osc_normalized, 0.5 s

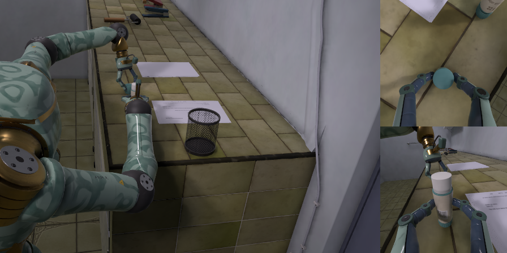R 330 366 50, 9 97 -21, 100 -9 0, 19, tips 0 -15 96, 0 15 96. L 330 500 22, 19 -35 -91, -87 -49 1, 22, tips 0 16 96, 0 -16 96. Camera 177 -639 527, 28 83 -48, 96 -25 11

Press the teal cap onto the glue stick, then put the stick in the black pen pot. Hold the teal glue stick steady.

[0.000, 0.000, 0.000, 0.000, 0.000, 0.000, 0.91, 0.000, 0.007, -0.002, 0.000, -0.008, -0.001, 0.000, -0.046, 0.420, 0.023, -0.094, -0.228, 0.85, 0.000, -0.007, -0.003, 0.000, 0.013, -0.003]
